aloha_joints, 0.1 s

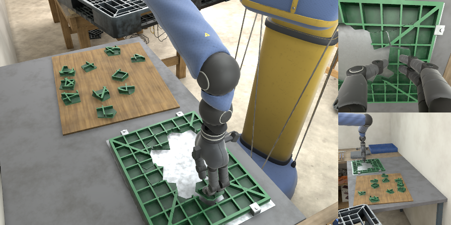R joints 84 3 -108 78 -69 -3 98, 766 159 56, 1 2 -100, 38 92 3, 25, tips 0 -27 176, 15 20 178, -15 21 178. Torso joints 872. Base. Camera 1216 430 754, -55 -52 -65, -68 73 0
[1.470, 0.055, -1.888, 1.365, -1.210, -0.045, 1.715, 0.17, 0.000, -0.027, 0.176, 0.015, 0.020, 0.178, -0.015, 0.021, 0.178, 0.872, 0.000, 0.000, 0.000]

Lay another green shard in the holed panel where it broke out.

[1.468, 0.054, -1.889, 1.364, -1.209, -0.047, 1.715, 0.07, 0.000, -0.018, 0.174, 0.015, 0.014, 0.176, -0.015, 0.013, 0.175, 0.872, 0.000, 0.000, 0.000]
